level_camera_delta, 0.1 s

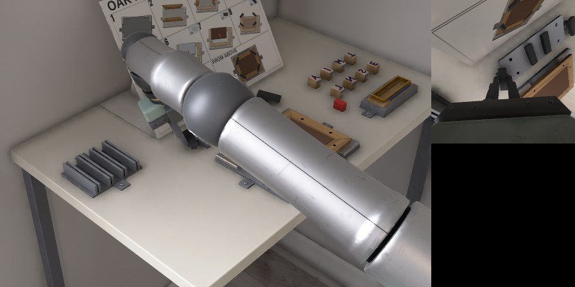R -52 786 1084, 35 93 13, 87 -38 32, 17. Camera 1665, 0 60 80, 100 0 0

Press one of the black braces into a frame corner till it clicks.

R512475495498504505483
